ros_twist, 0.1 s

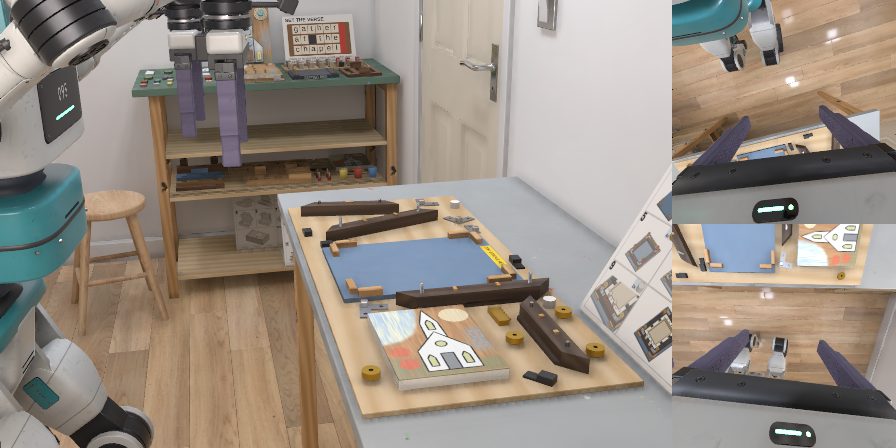R 422 -126 1072, 0 0 -100, 0 -100 0, 128. L 320 191 1041, 0 0 -100, 0 100 0, 128. Base. Camera 528 -1266 1350, 3 94 -33, 100 -4 -3

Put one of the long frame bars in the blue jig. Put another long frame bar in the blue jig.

right_twist: {linear: {x: 0.000, y: 0.000, z: 0.000}, angular: {x: 0.00, y: 0.00, z: 0.00}}
right_gripper: {position: 0.128}
left_twist: {linear: {x: 0.000, y: 0.000, z: 0.000}, angular: {x: 0.00, y: 0.00, z: 0.00}}
left_gripper: {position: 0.128}
cmd_vel: {linear: {x: 0.070, y: 0.000}, angular: {z: 0.05}}
